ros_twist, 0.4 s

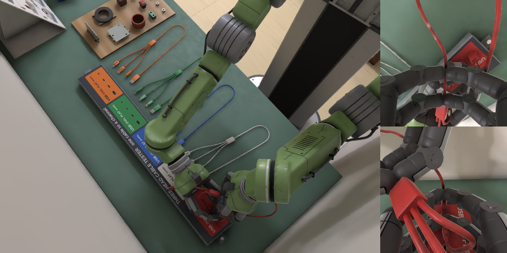R 621 29 63, 22 92 -32, 97 -23 0, 0, tips 18 -5 146, 18 6 146, -18 5 144, -18 -4 143. L 578 29 114, 8 -16 -98, 90 44 0, 0, tips 19 9 131, 18 -5 132, -18 -6 132, -18 8 132. Base. Camera 782 -5 980, -32 -17 -93, -61 79 6

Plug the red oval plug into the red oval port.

right_twist: {linear: {x: 0.000, y: 0.000, z: 0.000}, angular: {x: 0.00, y: 0.00, z: 0.00}}
right_gripper: {position: 0.000}
right_thumb: {thumb_x: 0.000, thumb_y: -0.007, thumb_z: 0.002}
right_index: {index_x: 0.000, index_y: 0.010, index_z: 0.005}
right_middle: {middle_x: 0.000, middle_y: 0.014, middle_z: 0.003}
right_ring: {ring_x: 0.000, ring_y: -0.014, ring_z: 0.003}
left_twist: {linear: {x: 0.000, y: 0.000, z: 0.000}, angular: {x: 0.00, y: 0.00, z: 0.00}}
left_gripper: {position: 0.000}
left_thumb: {thumb_x: 0.000, thumb_y: 0.000, thumb_z: 0.000}
left_index: {index_x: 0.000, index_y: 0.000, index_z: 0.000}
left_middle: {middle_x: 0.000, middle_y: 0.000, middle_z: 0.000}
left_ring: {ring_x: 0.000, ring_y: 0.000, ring_z: 0.000}
cmd_vel: {linear: {x: 0.000, y: 0.000}, angular: {z: 0.000}}
